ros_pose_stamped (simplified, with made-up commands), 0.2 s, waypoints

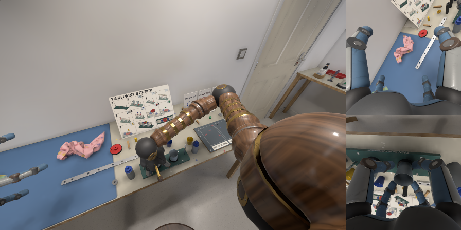R 483 -136 63, 26 -17 -95, 76 65 9, 71, tips 0 -45 179, 45 0 179, 0 45 178, -45 0 179. L 576 349 309, 66 -53 -54, -56 -82 12, 195, tips 0 110 179, 110 0 179, 0 -110 179, -110 0 179. Base. Camera 108 -38 774, 64 -35 -68, -48 -88 0
right_pose: {position: {x: 0.4832, y: -0.1364, z: 0.0628}, orientation: {x: 0.418, y: 0.894, z: -0.023, w: 0.157}}
right_gripper: {position: 0.0710}
right_thumb: {thumb_x: 0.0000, thumb_y: -0.0455, thumb_z: 0.1790}
right_index: {index_x: 0.0450, index_y: -0.0003, index_z: 0.1789}
right_middle: {middle_x: 0.0004, middle_y: 0.0451, middle_z: 0.1785}
right_ring: {ring_x: -0.0450, ring_y: -0.0002, ring_z: 0.1788}
left_pose: {position: {x: 0.5760, y: 0.3487, z: 0.3093}, orientation: {x: 0.845, y: -0.233, z: 0.441, w: 0.192}}
left_gripper: {position: 0.1954}
left_thumb: {thumb_x: 0.0000, thumb_y: 0.1098, thumb_z: 0.1788}
left_index: {index_x: 0.1099, index_y: 0.0000, index_z: 0.1788}
left_middle: {middle_x: 0.0000, middle_y: -0.1098, middle_z: 0.1788}
left_ring: {ring_x: -0.1099, ring_y: 0.0000, ring_z: 0.1788}
base: {forward: 0.0000, left: 0.0000, turn_left: 0.000}

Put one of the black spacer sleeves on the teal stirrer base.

right_pose: {position: {x: 0.4832, y: -0.1364, z: 0.1028}, orientation: {x: 0.418, y: 0.894, z: -0.023, w: 0.157}}
right_gripper: {position: 0.0478}
right_thumb: {thumb_x: 0.0000, thumb_y: -0.0325, thumb_z: 0.1790}
right_index: {index_x: 0.0333, index_y: -0.0003, index_z: 0.1789}
right_middle: {middle_x: 0.0004, middle_y: 0.0336, middle_z: 0.1785}
right_ring: {ring_x: -0.0323, ring_y: -0.0002, ring_z: 0.1789}
left_pose: {position: {x: 0.5759, y: 0.3483, z: 0.3095}, orientation: {x: 0.845, y: -0.235, z: 0.440, w: 0.195}}
base: {forward: 0.0002, left: 0.0005, turn_left: 0.000}
